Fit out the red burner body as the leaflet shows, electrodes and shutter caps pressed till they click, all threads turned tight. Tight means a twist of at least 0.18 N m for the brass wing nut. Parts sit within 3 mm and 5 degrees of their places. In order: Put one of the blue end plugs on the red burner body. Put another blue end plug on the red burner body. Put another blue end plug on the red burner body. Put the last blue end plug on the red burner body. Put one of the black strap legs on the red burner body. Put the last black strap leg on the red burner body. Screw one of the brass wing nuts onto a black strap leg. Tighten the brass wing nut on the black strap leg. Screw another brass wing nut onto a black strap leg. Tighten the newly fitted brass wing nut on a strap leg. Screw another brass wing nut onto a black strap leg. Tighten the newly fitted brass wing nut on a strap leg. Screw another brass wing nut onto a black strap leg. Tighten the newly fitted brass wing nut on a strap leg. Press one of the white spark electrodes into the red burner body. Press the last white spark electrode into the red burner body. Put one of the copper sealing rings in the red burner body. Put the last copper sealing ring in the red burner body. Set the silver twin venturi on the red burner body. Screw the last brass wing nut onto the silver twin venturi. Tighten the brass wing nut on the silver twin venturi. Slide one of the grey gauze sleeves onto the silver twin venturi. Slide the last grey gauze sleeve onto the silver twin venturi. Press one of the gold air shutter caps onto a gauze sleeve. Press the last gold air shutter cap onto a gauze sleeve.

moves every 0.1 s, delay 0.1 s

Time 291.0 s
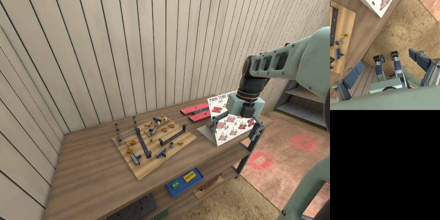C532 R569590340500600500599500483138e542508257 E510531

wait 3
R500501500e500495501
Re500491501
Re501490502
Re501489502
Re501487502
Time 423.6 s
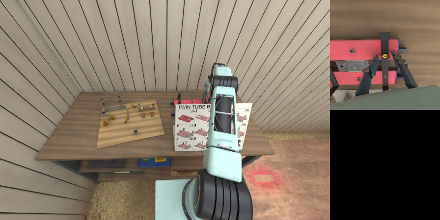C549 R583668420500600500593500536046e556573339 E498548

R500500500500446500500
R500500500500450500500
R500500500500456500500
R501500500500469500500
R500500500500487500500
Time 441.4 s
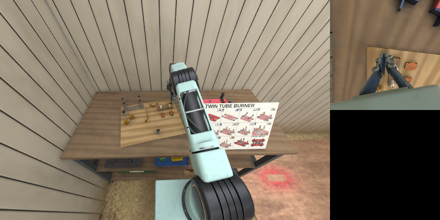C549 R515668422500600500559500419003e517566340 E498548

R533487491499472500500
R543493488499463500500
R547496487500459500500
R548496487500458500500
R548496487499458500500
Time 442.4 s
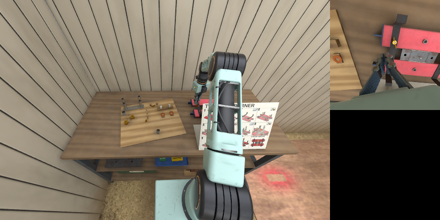C549 R565660408500600500584500554003e552548332 E498548

R546496487499459500500
R547496487500458499500
R548497487500458500500
R548497486500458500500
R547497487500458500500
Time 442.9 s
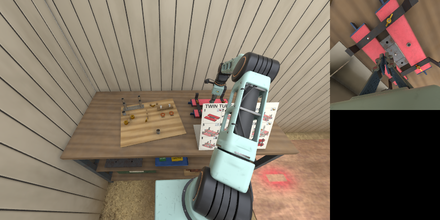C549 R591659401500600500520500598003e570548325 E498548

R546496487500459500500
R544496488500461500500
R539497489500465500500
R527498493500475499500
R517499495500485499500
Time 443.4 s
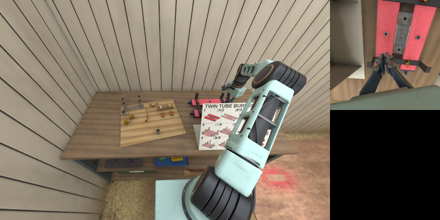C549 R613657395500600500455500590003e583553319 E498548

R507499498500493500500
R502500500
hold
hold
R501503501
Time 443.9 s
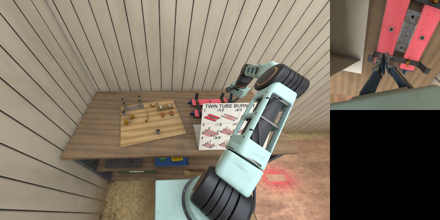C549 R615657394500600500450500587003e585553318 E498548

R503508502
R504514504
R505517505
R504516504
R502512502
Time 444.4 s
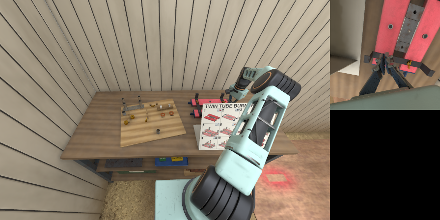C549 R616663396500600500450500587003e585559320 E498548

R501509501
R500508500
R500505500
hold
hold
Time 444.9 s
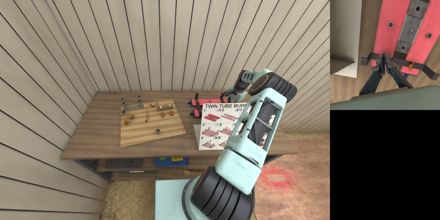C549 R617667396500600500450500587003e586562322 E498548

R499501503500517500500
R498501505500534500500
R499501507500546500500
R500501508500553500500
R502501508500556500500
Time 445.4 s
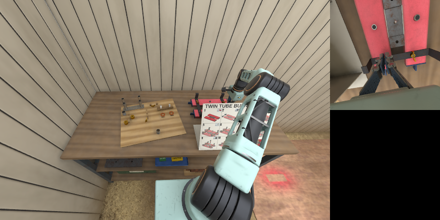C549 R616667399500600500513500599003e582564325 E498548

R503501508500557500500
R505501507500557500500
R506501505500556499500
R508501504500557499500
R508501502500556499500
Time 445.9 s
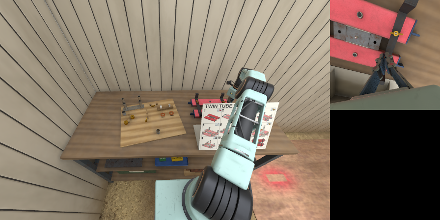C549 R619667403500600500589500545003e579570329 E498548

R508501500500556499500
R508501498500557500500
R508501496500557500500
R507501495500556499500
R505501493500556499500
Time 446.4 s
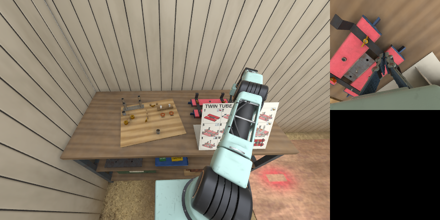C549 R623667402499600501582501443003e578574330 E498548

R504501492500556500500
R502501492499557500500
R500501491499556500500
R498501491499557500500
R497501492499557500500
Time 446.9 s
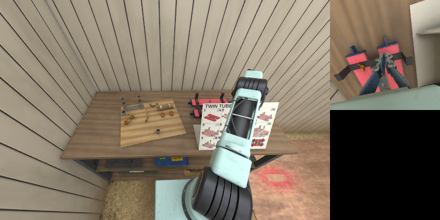C549 R625667398501600501489501401003e576569331 E498548

R495500493499556501500
R494500494500556500500
R492500495500557500500
R492500497500555500500
R492500499500548501500
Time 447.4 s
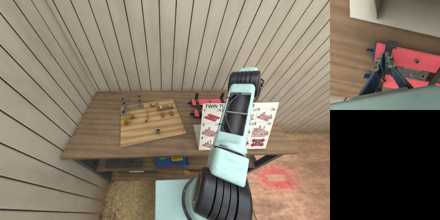C549 R622667394501600500404501472003e568563333 E498548

R493500500500539501500
R496500500500522501500
R498500500500507500500
hold
hold
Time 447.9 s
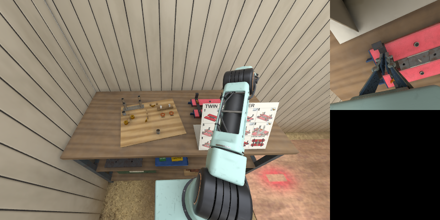C549 R620667394501600500400501509003e565563334 E498548

R500500500500500501540
hold
hold
R500500500
hold
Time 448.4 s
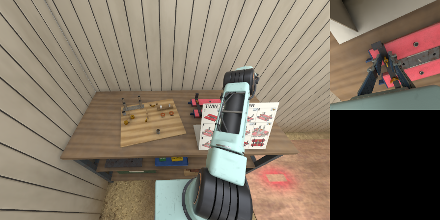C549 R620667394500600500400500510030e566563334 E498548

hold
R501500500500497500500
R502500502500484500500
R504500503500468500500
R505500505500456500500
